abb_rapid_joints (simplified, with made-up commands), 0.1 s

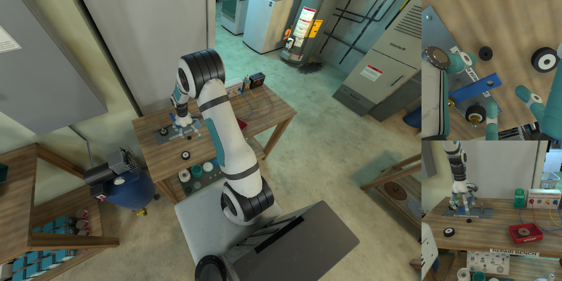R joints -1 43 100 0 37 -98, 609 7 961, 1 -1 -100, -16 99 -1, 73, tips 0 -45 146, 112 -37 129, 27 35 147, -26 37 147, -112 -36 129. Torso joints 812. Camera 6 154 1746, 49 -26 -83, -47 -88 0
MoveAbsJ [-0.8,42.8,99.7,-0.5,37.0,-98.0], v10, fine, tool0;
g_MoveTo 73.2;
Set_thumb [0.0,-45.0,146.2];
Set_index [112.5,-36.6,129.0];
Set_middle [26.7,35.1,146.8];
Set_ring [-25.9,36.5,146.7];
Set_little [-112.1,-36.2,129.3];
Set_torso [811.8];

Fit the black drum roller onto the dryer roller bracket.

MoveAbsJ [-3.7,38.6,108.3,-0.2,33.1,-98.3], v400, fine, tool0;
g_MoveTo 72.6;
Set_thumb [0.0,-44.0,147.2];
Set_index [112.7,-37.1,128.8];
Set_middle [26.8,35.3,146.8];
Set_ring [-25.9,35.5,146.7];
Set_little [-112.4,-36.4,129.0];
